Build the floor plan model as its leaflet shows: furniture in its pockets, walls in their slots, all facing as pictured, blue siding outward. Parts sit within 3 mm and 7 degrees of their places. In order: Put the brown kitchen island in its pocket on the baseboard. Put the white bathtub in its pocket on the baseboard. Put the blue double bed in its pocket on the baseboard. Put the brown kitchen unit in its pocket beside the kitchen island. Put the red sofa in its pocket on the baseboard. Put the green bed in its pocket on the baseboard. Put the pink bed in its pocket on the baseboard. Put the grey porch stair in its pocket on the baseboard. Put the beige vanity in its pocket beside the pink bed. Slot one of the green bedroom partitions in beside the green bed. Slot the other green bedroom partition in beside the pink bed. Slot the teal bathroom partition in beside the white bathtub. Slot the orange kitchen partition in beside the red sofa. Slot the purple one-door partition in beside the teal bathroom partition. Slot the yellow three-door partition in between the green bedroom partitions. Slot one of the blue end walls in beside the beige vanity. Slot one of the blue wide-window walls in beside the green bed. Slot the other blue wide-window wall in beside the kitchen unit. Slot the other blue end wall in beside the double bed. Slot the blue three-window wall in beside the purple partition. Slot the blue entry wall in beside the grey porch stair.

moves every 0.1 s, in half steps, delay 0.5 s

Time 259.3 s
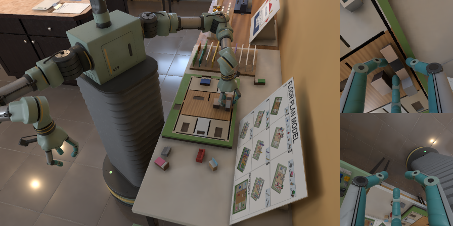C545 R389681383500600500524500597043t500470647i526515647m474515647e321634398 L557722490508600499596492475046t500533647i526484646m474484646e550648559

L499488503
L499472503500502500500
L498444501500512500500
L497418499502524499500t500497500i497502500m503502500
L496388495502538499500t500496500
L489370485503546501500t500499500i499501500m501501500
L473376453503552501500t500497500i496503499m505503499
L455402417503556501500t500499500i499501500m501501500
L438442385504556500500t500497500i496502499m504502499
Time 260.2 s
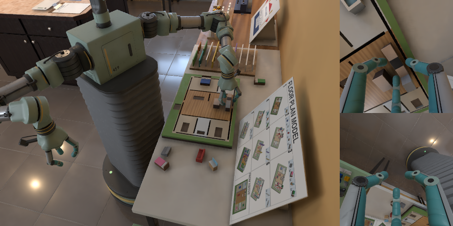C545 R390681383500600500524500597043t500470647i526515647m474515647e321634398 L557718490508600499596492473048t500532646i527484646m473484647e550646560

L431472369504556500500t500501500i501500500m499500500
L426492362504556500500t500500501i501500501
L426498362503556501500
L425498365501556502500
L425498365502554504500
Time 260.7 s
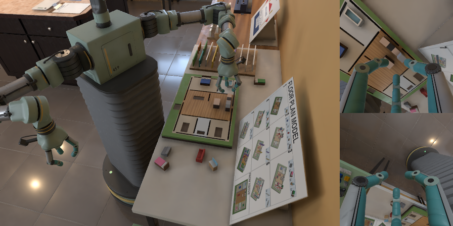C545 R389681384500600500524500597043t500470647i526515647m474515647e321634398 L553694483508600498582492443039t500528646i524486646m477487646e552634555

L425498365502554504500
L427498364501554502500
L427500364501556502500
L428508368501556502500
L436536380502556504500
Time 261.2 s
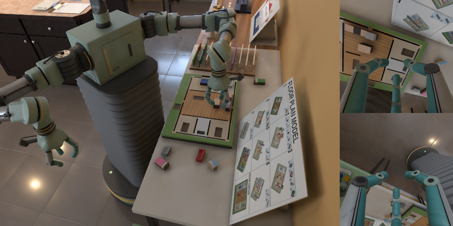C545 R390682383500600500524500597043t500470647i526515647m474515647e321634398 L540691457507600498555495416039t500528647i524486647m476487646e551630523

L447572401502554504500
L465608437502554504500
L483624471501550502500
L496614495501542502500
L502588504501530502500
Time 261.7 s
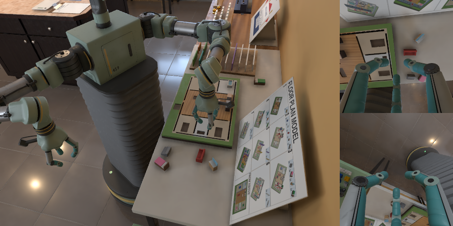C545 R389682383500600500524500597043t500470647i526515647m474515647e321634398 L522692424503600499512498401039t500527647i524486647m476487646e539629493

R500496504 L502550504498518501500
L500522504
hold
L500498504500500500500
hold
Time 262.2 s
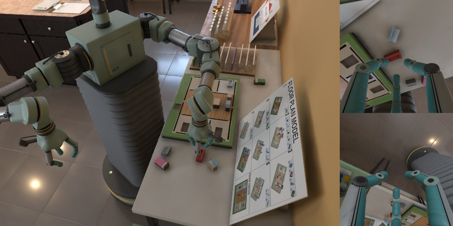C545 R389682383500600500524500597043t500470647i526515647m474515647e321634398 L515713409501600500474500404039t500527647i524486647m476487646e528641478

hold
hold
hold
hold
L500498504
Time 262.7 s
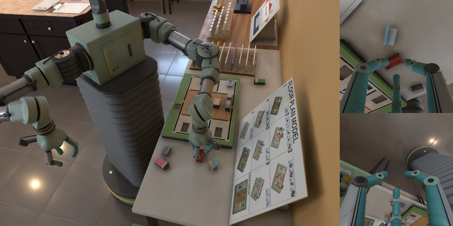C545 R389681383500600500524500597043t500470647i526515647m474515647e321634398 L515719410500600500466500406039t500527647i524486647m476487646e528645478

hold
L502498505
hold
L502496504
hold
L499498503
L499510503
L500524504
L500538504
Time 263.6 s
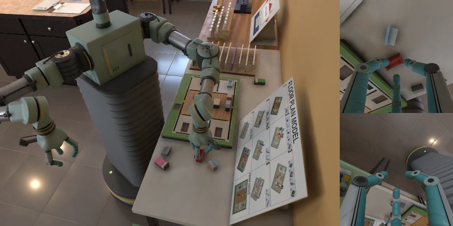C545 R389681383500600500524500597043t500470647i526515647m474515647e321634398 L515719410500600500466500406039t500527647i524486647m476487646e528645478

L500542504t500495500i495502500m503501501
L500538504t500494500
L499528503t500494499i495503499m504502500
L501514502t500498499i499501499
L499506503t500496498i495503498m505503498
Lt500494497i491505496m509505496
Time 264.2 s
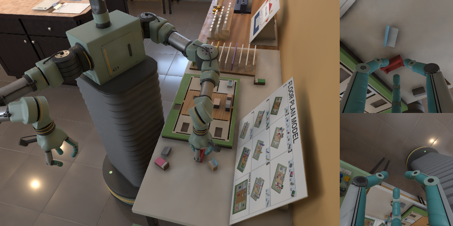C545 R389681383500600500524500597043t500470647i526515647m474515647e321634398 L515724410500600500466500406039t500527647i524487647m476487646e527647478

Lt500494498
Li492504497
Li492503497
hold
Lm508503497
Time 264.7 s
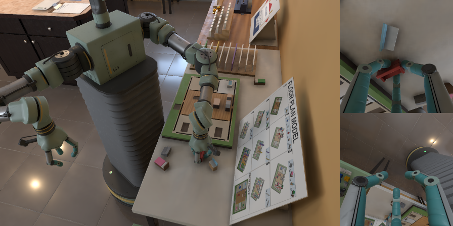C545 R389681383500600500524500597043t500470647i526515647m474515647e321634398 L515729410500600500466500406029t500521646i520489646m479488647e526651477

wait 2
L500488504
L501476506500498500500
L504454514500486500500
L509438529500470500500
L520438565500452500500
L531452604500442500500
L537472632501434502500
L535486644501432502500t500495498i491504496m509504496
L533494647501430502500t500494498i489504496m510504496
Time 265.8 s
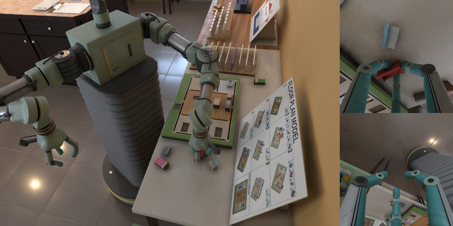C545 R389681383500600500524500597043t500470647i526515647m474515647e321634398 L515726410500600500468500405027t500520646i519490646m479489646e527649478

L526498648501430502500m511505495e554522636
L520498649501430502500m511505496
L514498649503430501500i489505495
L510498651503430501500
L506498651503430501500
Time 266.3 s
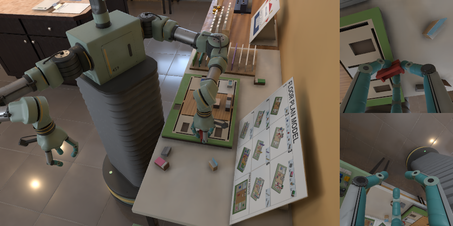C545 R389681383500600500524500597043t500470647i526515647m474515647e321634398 L521717431500600500509500400027t500520646i519490646m479489646e542644497

L504498651501430502500
L498500649503430501500
L496500644503434501500
L494504634503438501500
L495508607501450502500
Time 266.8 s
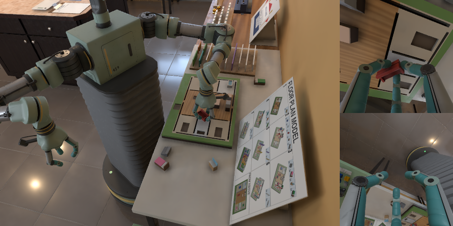C545 R389681383500600500524500597043t500470647i526515647m474515647e321634398 L526717462499600500558500418027t500519646i519490646m480489646e551648528

L496512580501462502500
L498514545501478502500t500494497m512504495
L500512520
L500508504
L500504500
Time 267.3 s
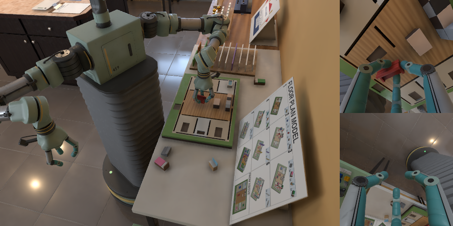C545 R389681383500600500524500597043t500470647i526515647m474515647e321634398 L525717491499600500588501453027t500519646i519490646m480489646e550650559

hold
hold
Li488504495
hold
hold
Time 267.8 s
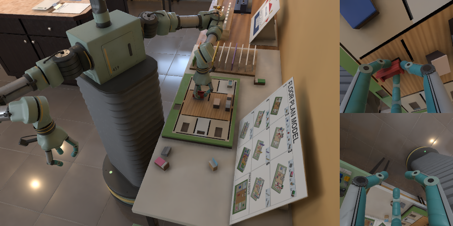C545 R389681383500600500524500597043t500470647i526515647m474515647e321634398 L525720504498600500596502473026t500519645i519490646m480489646e547650570

hold
hold
L498498501
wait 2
L500502500500498500500
L500506500500496500500
L502510499
L501510502
L499508503
L499504503t500496499i490503497m509503497
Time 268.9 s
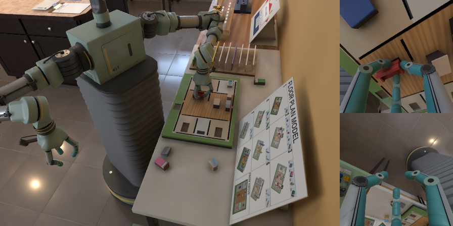C545 R389681383500600500524500597043t500470647i526515647m474515647e321634398 L525721504498600500596502473026t500519645i519490646m480489646e547650570

Lt500499500i497501499m503501499
Lt500501500i501500500m499500500
Lt500502500i502499500m498499500
Lt500503500i502498500m497498500
Lt500504500i503498500m497498500
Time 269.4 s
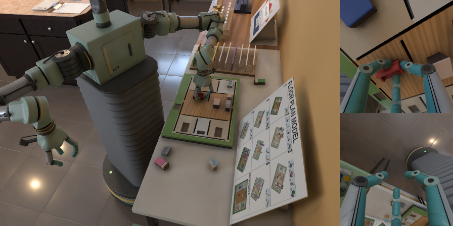C545 R389681383500600500524500597043t500470647i526515647m474515647e321634398 L525723504498600501597502475026t500519645i519490646m480489646e547651570

hold
Lt500504500i502499500m499499500
Lt500504501i502499500
Lt500504501
Li501499500
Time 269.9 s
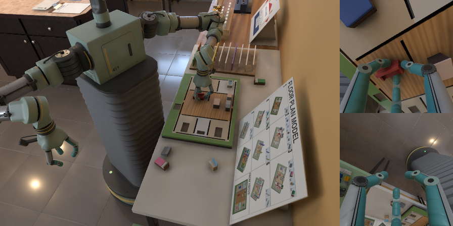C545 R389681383500600500524500597043t500470647i526515647m474515647e321634398 L525723504498600500597502475031t500521646i521489646m477488646e547652570

hold
hold
L499488503t500504500i503498500m497498500
L501474502500502500500
L514454507500512500500
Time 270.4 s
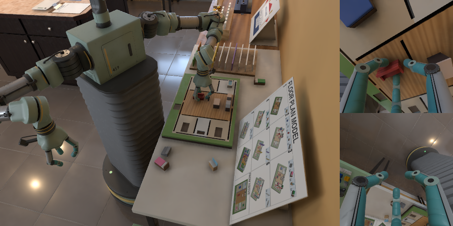C545 R389681383500600500524500597043t500470647i526515647m474515647e321634398 L525723504498600500597502475040t500528647i524486647m476486647e547652570

L532440514500526500500t500503500i503498500m497498500
L568440529500544500500
L597450542500554500500
L624466552500562500500
L634480556498564501500
L637490557497566499500
L637494557499566498500
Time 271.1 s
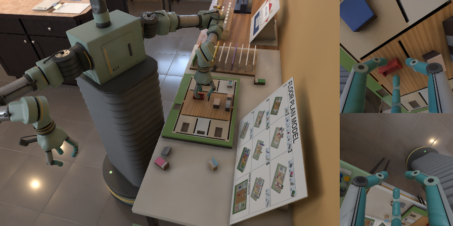C545 R389681383500600500524500597043t500470647i526515647m474515647e321634398 L527717504498600500595502469048t500532647i528484647m472484647e547648571

L637496557499566498500
L637498557499566498500
L635498558499564498500
L634498556498566496500e514492476
L634502556498566496500
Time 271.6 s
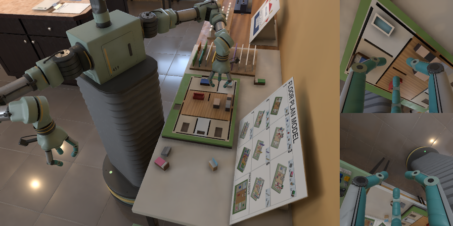C545 R389681384500600500524500597043t500470647i526515647m474515647e321634398 L552710514497600501573502432052t500534647i529483647m471483647e542641583

L635506554498566496500
L628518552499562498500
L615528547498558496500
L584540537500548496500
L553542525500538496500
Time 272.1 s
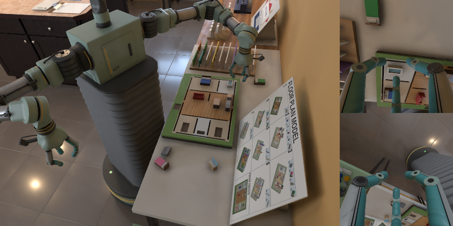C545 R390681383500600500524500597043t500470647i526515647m474515647e321634398 L582710527498600501533501406052t500534647i529483647m471483647e542639583

L523532512501522497500
hold
hold
L498498501
hold
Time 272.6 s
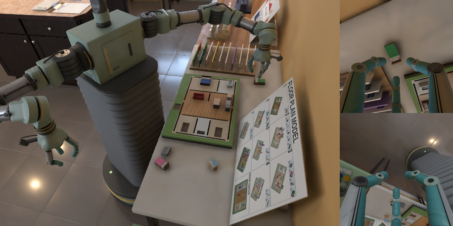C545 R390681383500600500524500597043t500470647i526515647m474515647e321634398 L609715537499600499489499401052t500534647i529483647m471483647e548641570

hold
L497498499
L497500499
L498510501
L498522501500502500500
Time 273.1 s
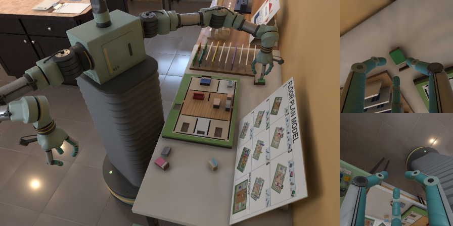C545 R389681384500600500524500597043t500470647i526515647m474515647e321634398 L612719539500600500480500402052t500534647i529483647m471483647e549644567

L498534501
L497538499t500495500i496502500m504502500
L498534501m504503500
L496526502t500495500i496503500m504503500
L496514502t500499500i499501500m501501500
L496506502t500495498i496503498m504503498
L498500501t500492497i492505497m508505497
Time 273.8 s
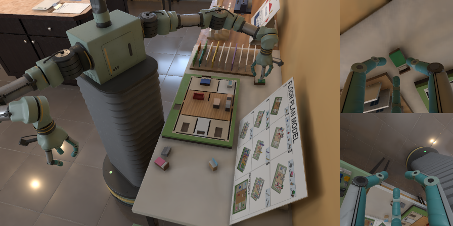C545 R390681384500600500524500597043t500470647i526515647m474515647e321634398 L612723539500600500479500402052t500534647i529483647m471483647e549645565

Lt500490497i490506496m510506496
Lt500491497i492506497m507506497
Lt500489497i495507498m505507498
Li499507499m502507499
Lt500490497i496506498m504506498
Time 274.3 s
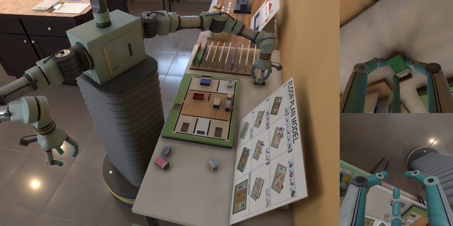C545 R390681384500600500524500597043t500470647i526515647m474515647e321634398 L612728538500600500479500402043t500530647i525485647m475485646e549648564

hold
hold
L498488501
L497476499500498500500
L496448495500490500500
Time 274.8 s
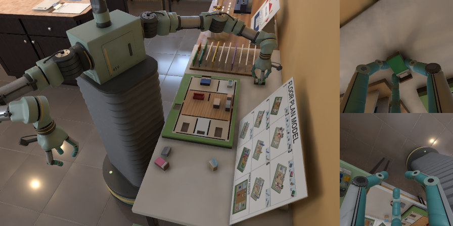C545 R390681384500600500524500597043t500470647i526515647m474515647e321634398 L612728538500600500479500402035t500529647i519486645m481486645e549648564

L489424485500478500500
L474406457499466498500
L455408424499456498500
L437432392499452498500
L427462375500450500500
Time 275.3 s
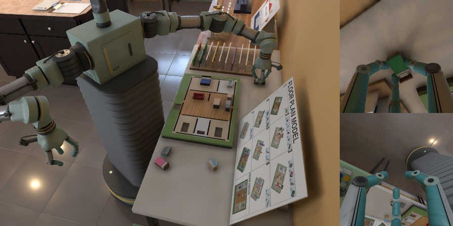C545 R390681384500600500524500597043t500470647i526515647m474515647e321634398 L612727538500600500479500402034t500529647i518486644m482486644e549648564

L418484366500448500500
L416494365500448500500
L410498367498448501500
L407498370497448499500
L402498373497448499500
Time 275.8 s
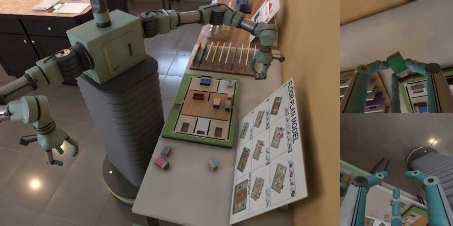C545 R389681384500600500524500597043t500470647i526515647m474515647e321634398 L606711527501600500504500400034t500529647i518486644m482486644e549640568

L401496375499448498500i498507498
L397496377498450501500
L394498381498448501500e505514408
L392498384498448501500i497506498e501514403
L391498387497448499500
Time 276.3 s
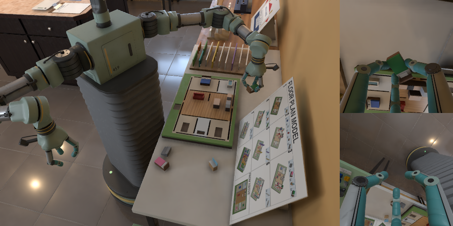C545 R390681383500600500524500597043t500470647i526515647m474515647e321634398 L588709498502600500540499408034t500529647i518486644m482486644e551641559

L389498387497450499500
L386502391497450499500
L391516397497450499500
L401532410497452499500
L428548436498460501500
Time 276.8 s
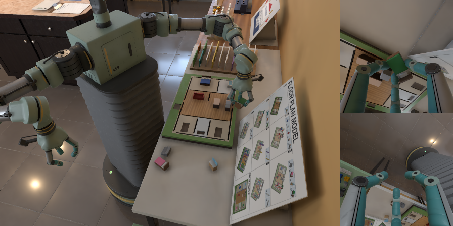C545 R389681383500600500524500597043t500470647i526515647m474515647e321634398 L569709474502600500569498427034t500529647i518486644m482486644e553644541

L454552461498470501500
L483542486
L495526498
hold
L499502503
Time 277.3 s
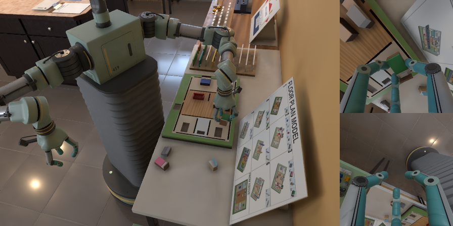C545 R389681383500600500524500597043t500470647i526515647m474515647e321634398 L543712448504600500592497461034t500529647i518486644m482486644e549649518

hold
hold
L501504502499500498500
L501508502
L500512504500500496500
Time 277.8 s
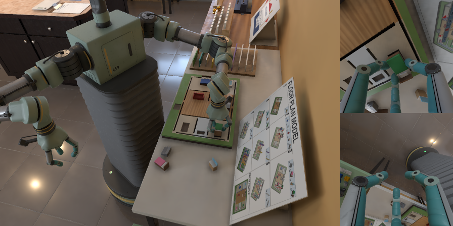C545 R389681383500600500524500597043t500470647i526515647m474515647e321634398 L537720443503600500596497474034t500529647i518486644m482486644e546656513

L500512504
L500512504
L499510503t500493498i498504499m503504499
Lt500498500i499501500m501501500
Lt500501500i501500500m499500500
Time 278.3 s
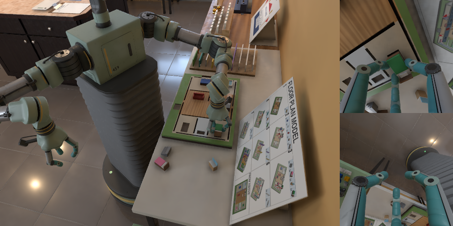C545 R389681383500600500524500597043t500470647i526515647m474515647e321634398 L537721443504600500596496473034t500529647i518486644m482486644e546657513

Lt500502500i502499500m497499501
L501500502t500503499i504498500m495498500
Lt500504499i504498500m495498500
Lt500508499i511496501m488496501
Lt500506500i511497502m488496502
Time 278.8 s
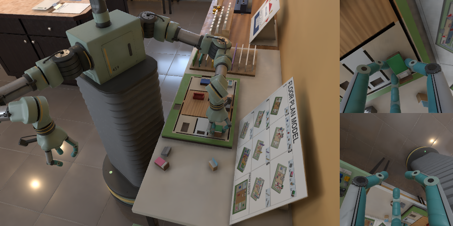C545 R389681383500600500524500597043t500470647i526515647m474515647e321634398 L537723443506600500596495474034t500530647i518486644m483486644e546658512

Li510498501m489497502
Li506499501m491498502
Lm492498502
Lm493498502
Lm493498501
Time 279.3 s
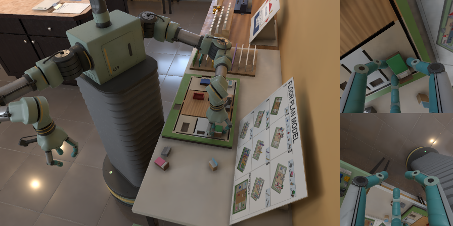C545 R389681383500600500524500597043t500470647i526515647m474515647e321634398 L537724443505600500596495473046t500536646i523483645m477483644e546658512

Lm493498501
Lm493498501
hold
Lt500502500i502499500m493497501
hold
L499498503m493497501
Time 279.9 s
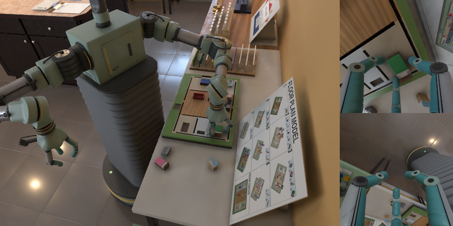C545 R389681383500600500524500597043t500470647i526515647m474515647e321634398 L537723443505600500596495473060t500539646i533481646m468481646e546658512

L499490503
L498476501
L498448501m499499500
L499424503t500496500i497502500m504501499
L499414503t500489500i491505500m511505499
L500422504m511505500
L499448503t500495500i496502500m510506500
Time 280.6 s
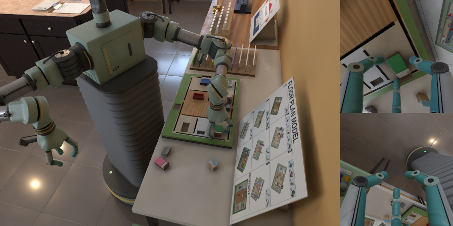C545 R389681383500600500524500597043t500470647i526515647m474515647e321634398 L537723443505600500596495473068t500541646i535480646m460478647e546658512

Lt500499500i499501500m501501500
L501492502t500495499i494504498m505503498
Lt500499500i499501500m502501500
Lt500497499i496502499m506503499
Lt500502501i502499501m502501501 B500500501
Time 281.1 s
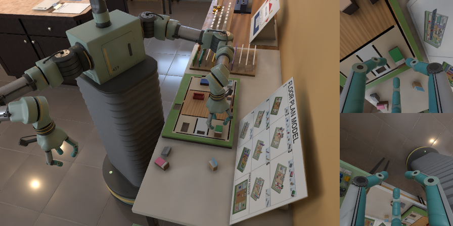C545 R389681383500600500524500597043t500470647i526515647m474515647e321634398 L537708443506600500596495473050t500531646i527484646m468482647e547649512

B499498509
B499494524
B498489542
B497485556
B496482567
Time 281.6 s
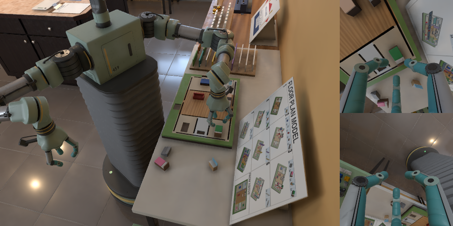C545 R389681383500600500524500597043t500470647i526515647m474515647e321634398 L537706442505600500596495473041t500528646i524486646m474485646e548647512

B496480573
B497480574
B497482569
B497484560
B497488547
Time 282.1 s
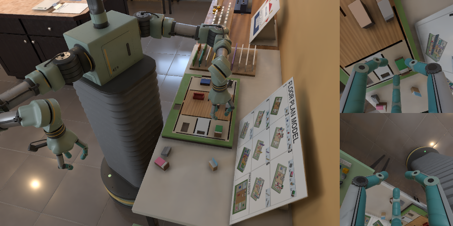C545 R401681378500600500512500599043t500470647i526515647m474515647e329634387 L541706455505600501599495485044t500530647i526485646m474485647e544647523

B499492530
hold
hold
hold
hold
